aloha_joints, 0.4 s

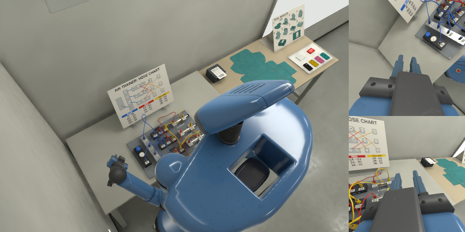R joints -31 -50 137 -77 -61 67, 322 -293 256, 84 -49 -22, -41 -85 32, 33. L joints 32 -3 142 38 -109 -83, 432 283 306, 60 -31 -74, -79 -37 -49, 22. Torso joints 756. Base. Camera -129 447 1586, 37 -38 -85, -68 -74 4
[0.560, -0.048, 2.471, 0.661, -1.902, -1.448, 0.23, -0.542, -0.868, 2.392, -1.344, -1.072, 1.167, 0.35, 0.756, 0.000, 0.000, 0.000]

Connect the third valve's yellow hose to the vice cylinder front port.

done
